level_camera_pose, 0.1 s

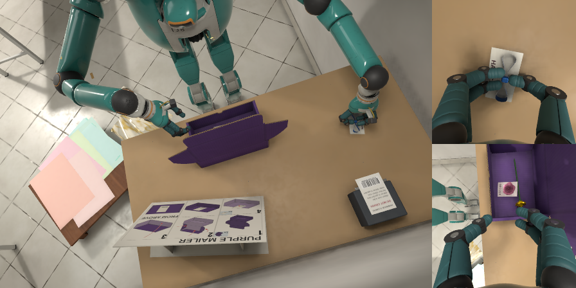R -273 856 381, 45 89 8, 24 -3 -97, 40, tips 0 -29 146, 12 28 146, -12 27 147. L 330 1014 397, 1 98 -20, -100 0 -9, 7, tips 0 16 129, 12 -7 130, -12 -10 130. Base. Camera 1022, -17 93 32, 98 18 0
R432714345545589508524497403040t500500500i500500500m500500500 L582754349501598480400500491007t500500500i500500500m500500500 B500500500

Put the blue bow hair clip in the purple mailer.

R432714345545589508524497403039t500501500i500501500 L581749350501598480400499492003t500498500i500502500m500502500
